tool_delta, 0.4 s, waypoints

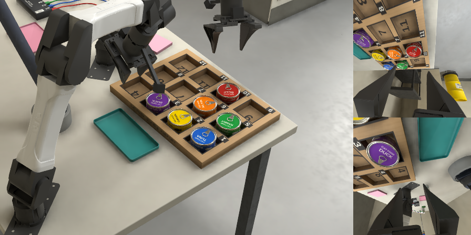R -79 873 1113, -33 86 38, -76 0 -65, 52. L 172 830 1198, 10 89 -44, 97 2 24, 75. Camera 981, 3 67 74, 100 -4 0

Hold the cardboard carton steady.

done
